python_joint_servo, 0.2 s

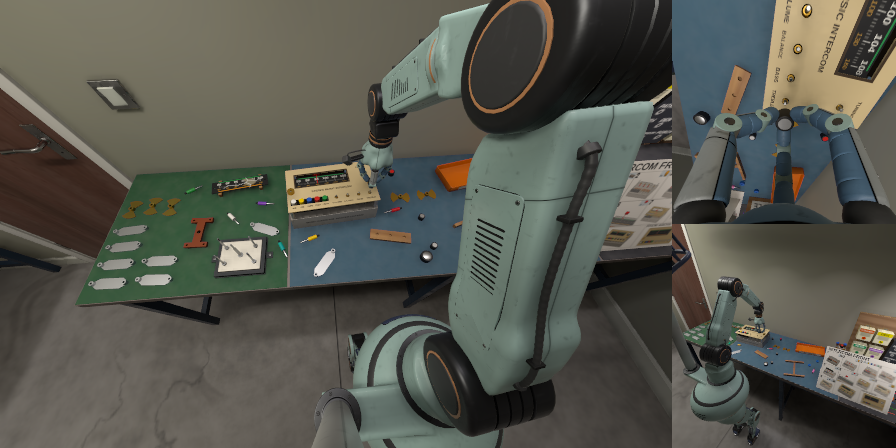R joints -6 26 102 0 48 20, 488 52 175, -1 0 -100, 97 -23 -1, 16, tips 0 -15 146, 14 8 146, -15 8 146. Torso joints 318. Base. Head -5 60. Camera 35 204 713, 50 -4 -87, -9 -100 0
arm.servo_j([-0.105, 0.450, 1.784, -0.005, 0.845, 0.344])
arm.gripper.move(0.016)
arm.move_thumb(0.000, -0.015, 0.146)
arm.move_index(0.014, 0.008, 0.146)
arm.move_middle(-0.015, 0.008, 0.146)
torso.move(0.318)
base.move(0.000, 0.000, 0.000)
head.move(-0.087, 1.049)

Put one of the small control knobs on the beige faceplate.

arm.servo_j([-0.103, 0.462, 1.792, -0.005, 0.823, 0.345])
arm.gripper.move(0.001)
arm.move_thumb(0.001, -0.003, 0.140)
arm.move_index(-0.003, -0.002, 0.136)
arm.move_middle(-0.001, 0.000, 0.138)
head.move(-0.090, 1.046)
